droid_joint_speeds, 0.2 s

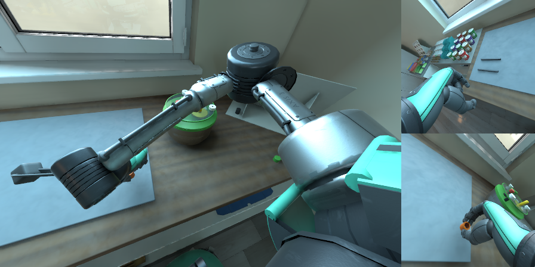R joints 109 24 -107 125 57 -102 131, 425 -40 62, 5 -2 -100, 87 -49 6, 14, tips 15 31 124, 24 61 126, 7 60 125, -10 41 57, -21 40 52. L joints -2 63 47 135 58 -107 45, 389 430 212, -1 -1 -100, -86 -51 1, 21, tips 15 -22 125, 15 -72 125, 7 -43 74, -10 -40 66, -22 -39 60. Torso joints 180. Base. Head -35 35. Camera 161 -50 447, 54 -47 -70, -56 -82 12

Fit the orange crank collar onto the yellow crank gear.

[0.03, 0.05, 0.03, 0.03, 0.02, -0.01, -0.03, 1.00, 0.000, 0.000, 0.000, 0.000, 0.000, 0.000, 0.000, 0.000, 0.000, 0.000, 0.000, 0.000, 0.000, 0.000, 0.000, 0.00, 0.00, 0.00, 0.00, 0.00, 0.00, 0.00, 0.79, 0.000, 0.000, 0.000, 0.000, 0.000, 0.000, 0.000, 0.000, 0.000, 0.000, 0.000, 0.000, 0.000, 0.000, 0.000, 0.000, 0.000, 0.000, 0.00, 0.00, 0.00]
